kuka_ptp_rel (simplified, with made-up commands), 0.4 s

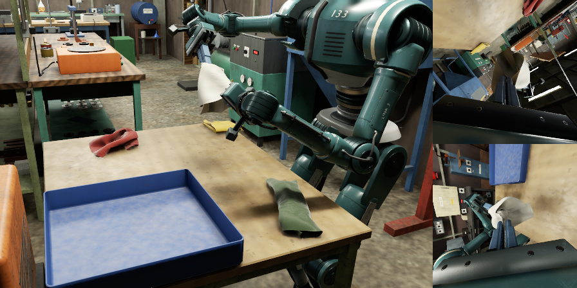R joints 74 68 -67 114 122 -60 25, 424 -152 303, 10 78 -61, 27 -61 -74, 5. L joints 20 6 -8 103 86 -91 75, 421 11 226, -7 -98 -20, 66 -20 73, 2. Torso joints 434. Base. Camera 873 958 518, -37 -85 -37, -92 40 2

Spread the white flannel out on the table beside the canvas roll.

R: PTP_REL {A1 -5.13, A2 5.32, A3 -0.47, A4 3.03, A5 1.51, A6 6.71, A7 -1.68}
R: GRIP(5.2)
L: PTP_REL {A1 2.46, A2 2.08, A3 -0.50, A4 4.21, A5 -1.36, A6 -0.22, A7 -9.43}
L: GRIP(4.0)
